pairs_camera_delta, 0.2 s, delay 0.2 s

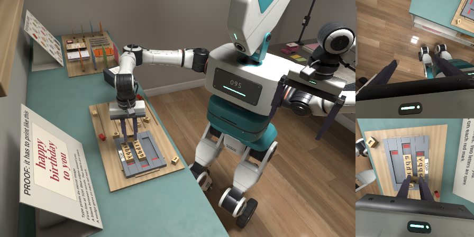R -193 77 983, -5 77 64, -98 9 -18, 29. L 346 16 708, -5 77 63, -76 -43 48, 128. Base. Camera 779, 5 -77 -63

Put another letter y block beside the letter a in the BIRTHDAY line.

R: position x=+55 y=+53 z=-50 rotation rx=+0.0 ry=-8.6 rz=-7.2 grip=-28 | L: position x=+0 y=+0 z=+0 rotation rx=+0.1 ry=+0.0 rz=+0.0 | base forward=+0 left=+0 turn_left=+0.0
